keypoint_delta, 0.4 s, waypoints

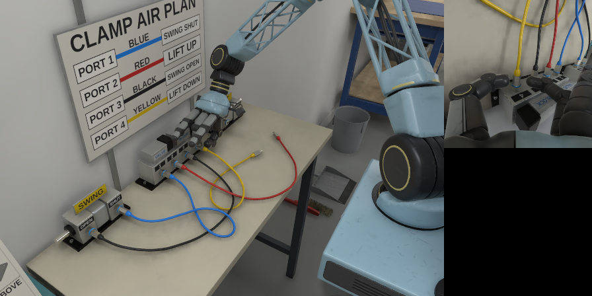R -61 679 955, -28 82 -49, -42 -57 -71, 31, tips 0 -28 158, 30 123 159, 0 26 160, -30 123 158. Camera 726, 0 58 81, 100 0 0

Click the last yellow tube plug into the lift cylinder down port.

R561456469509508524475519548t500500500i500502498m500500500r500502499
